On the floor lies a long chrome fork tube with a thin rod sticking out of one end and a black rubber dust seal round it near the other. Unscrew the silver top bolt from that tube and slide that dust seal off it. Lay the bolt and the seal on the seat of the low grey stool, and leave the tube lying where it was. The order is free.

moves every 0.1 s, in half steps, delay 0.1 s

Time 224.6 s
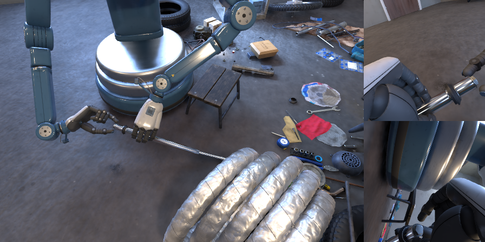C550 R406710418595526481526475593017t521539676i531594678m501561605r484557594l469555585e332628484 L437718411462593500518507598023t521456677i529412678m506412678r482412672l461413655e555613484

hold
R500498500
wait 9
R501500499501494499500t500501500i499504500
R502500496503490497500t500504500i499501500
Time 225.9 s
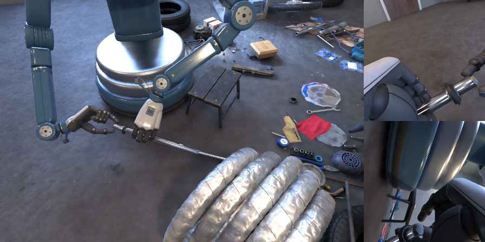C550 R407710418595526481526475593017t521539676i531594678m501561605r484557594l469555585e332628484 L437718411462593500518507598023t521456677i529412678m506412678r482412672l461413655e555613484

R503498495i499501500
R501498499t500504500i499501500
Rt500503501i499501500r501500500
R500498500496498501500t500498500
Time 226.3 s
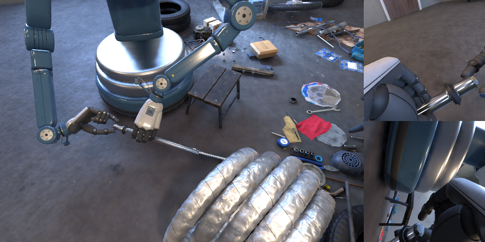C550 R407710418596525485521474594015t521543676i531597678m501561605r484557594l469555585e335628479 L437718411463593500518507598023t521457677i529412678m506412678r482412672l461413655e555613484

R501498501473492506500
R501496501448486511500i499500500
R500496503425480516500
R498496504411476518500t500499500r499500500
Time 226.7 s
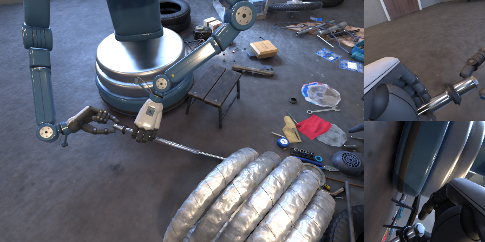C550 R407710418596526486517493598018t521541676i531598678m501561605r485557594l469555585e331627482 L437718411462593500518507598023t521457677i529412678m506412678r482412672l461413655e555613484

R500496506403472520500t500502500i499502500
R500496506397472523500t500499500i499504499
R500498506394472522500t500503500i499500499
R498500507394474522500t500503500i499500500
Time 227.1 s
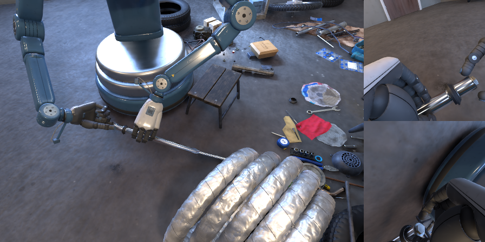C550 R407711418595529486494559580018t521541676i530601678m501561605r484557594l469555585e316624496 L437718411462593500518507598023t521457677i529412678m506412678r482412672l460413655e555613484

R498500504394474522500i499501500
R498498504394474522500t500498500
R500498503395476521500e481484590
R497500503398476521500i500501500 Lr500503499
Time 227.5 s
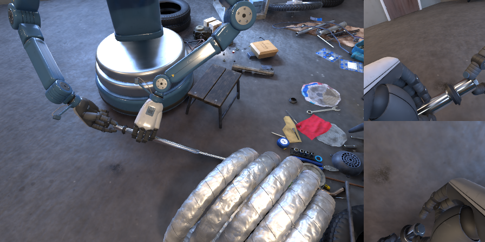C550 R407711419594531483471595513018t521542677i530603678m501561605r484557594l469555585e307619515 L437718411462593500518507598023t521457677i529412678m506412678r482412672l461413655e555613484

R497500503403478520500i499501500
R499500501406480517500
R499502501410482516500
R497504500413482516500i500504500
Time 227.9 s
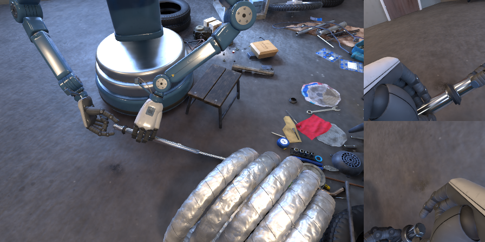C550 R407711419593531480464573442021t521540677i530604678m501561605r484557594l469555585e305617527 L437718411462593500518507598023t521457677i529412678m506412678r482412672l461413655e555613484

R496504501416482516500t500504499i500499500m500500499r500500498l501500499
R497502500416480516500t501509498i501494499m500499496r500500496l501501496
R500502500416480514500t501510498i501491499m500499495r500500496l502501496
R500502497416480514500m500499495r500500496l502501496
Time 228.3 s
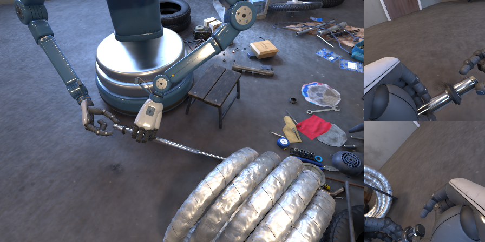C550 R407712418593529477471519406018t522543676i530604678m501561604r484557592l469556583e310620528 L437718411463593500518507598023t521456677i529412678m506412678r482412672l461413655e555613484

R499504499414478515500t500506498i498496499m500499495r500501496l501501497
R497502497414476515500t500505499i497498500m500499495r500501496l501501497
R499500496421478514500t499505499i496498500m500500495r500501496l501501497
R500500494433480512500t499500501i497503501m500500496r500501496l501501497
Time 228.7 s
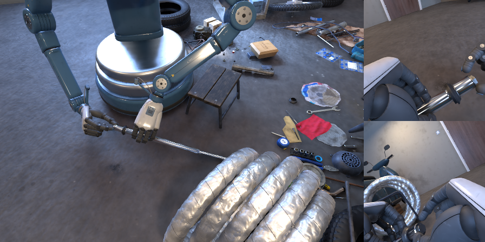C550 R406712418594525476488457411009t523548675i529597676m501560598r484558587l469557578e321627517 L437718411463593500518507598023t522456677i529411678m506412678r482412672l461413655e555613484

R502500496460486506500t499500500i497503500m500501498
Rt499501500i498501500m500502499r500501499
R502498496499498499500i498499500m500502501l501499501 Lt503475492m501511495
Rr500501501
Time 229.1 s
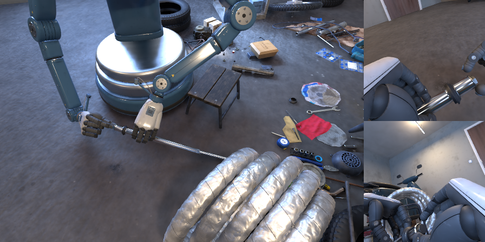C550 R406712418594523477499430428011t523548675i525599677m501561594r485558584l469558576e329631506 L437718411463593500518507598023t522456677i529411678m506412678r482412672l461413655e555613484

hold
Ri499498500
Rm499501501l501500501
Rr500500501
Ri499498500
Rm500500501
